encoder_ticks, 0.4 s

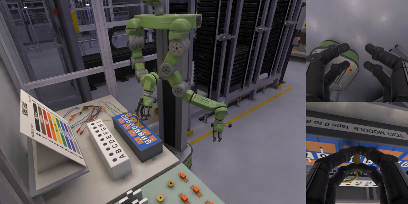R joints -55 -6 61 58 20 -122 7, 436 154 949, 43 -4 -90, 9 100 0, 0, tips 18 -6 145, 18 5 145, -18 9 146, -18 -8 146. L joints 104 -27 45 59 153 91 -103, 10 488 667, 0 0 -100, 89 46 0, 26, tips 18 21 147, 18 -21 147, -18 -21 147, -18 21 147. Torso joints 740. Base. Camera 1078 839 1586, -65 -58 -49, -64 76 -6
1418,1984,2739,2703,2277,656,2125,0,18,-6,145,18,5,145,-18,9,146,-18,-8,146,3227,1741,2556,2714,3791,3078,879,26,18,21,147,18,-21,147,-18,-21,147,-18,21,147,740,0,0,2048

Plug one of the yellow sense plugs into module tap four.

1421,1985,2715,2699,2261,692,2112,0,18,8,138,18,-15,135,-18,-13,134,-18,15,134,3225,1742,2556,2713,3790,3079,881,26,18,21,147,18,-21,147,-18,-21,147,-18,21,147,739,0,0,2048
